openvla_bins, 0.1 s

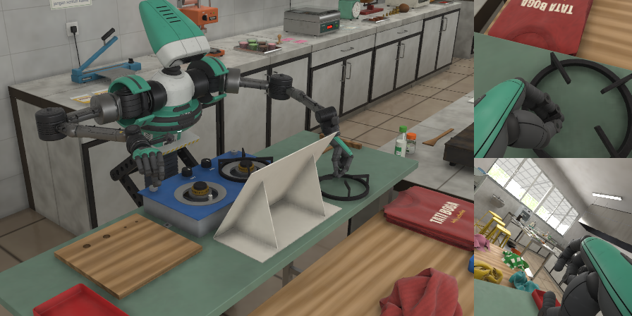R -210 72 1483, 29 90 -31, 28 -39 -87, 18, tips 17 24 107, 17 70 108, 6 44 74, -10 40 66, -22 39 59. L 364 58 1965, -33 94 -6, -94 -33 -8, 0, tips 18 -49 122, 24 -55 125, 6 -43 119, -9 -42 57, -22 -41 51. Base. Camera 872, 0 -92 -40

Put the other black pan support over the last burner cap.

128 128 128 128 128 128 49 128 128 128 128 128 128 128 128 128 128 128 128 128 128 128 128 124 126 128 128 128 0 128 128 128 128 128 128 128 128 128 128 128 128 128 128 128 128 128 128
